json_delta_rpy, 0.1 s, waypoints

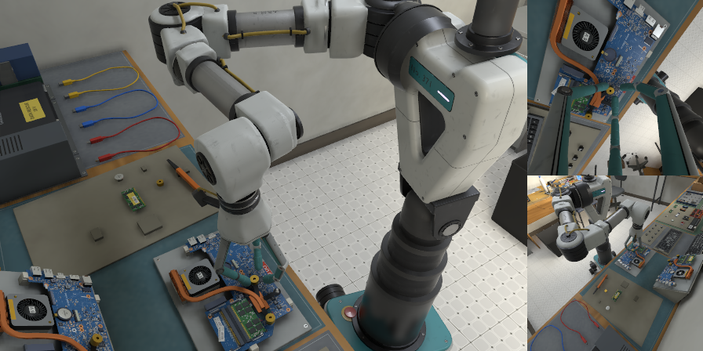R 378 53 45, -13 -3 -99, -97 -22 13, 23, tips 0 -21 201, 15 9 199, -14 8 199. Base. Camera 492 487 694, -20 -71 -68, -96 28 0

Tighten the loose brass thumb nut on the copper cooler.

{"arm": {"position": {"x": -5.2, "y": 5.1, "z": -0.8}, "rotation": {"roll": 0.0, "pitch": 0.6, "yaw": -36.0}, "grip": 0.05, "thumb": {"thumb_x": 0.0, "thumb_y": 9.0, "thumb_z": -2.0}, "index": {"index_x": 0.1, "index_y": 0.0, "index_z": 0.0}, "middle": {"middle_x": -0.2, "middle_y": 0.2, "middle_z": 0.1}}, "base": {"forward": 0.1, "left": 0.1, "turn_left": 0.0}}
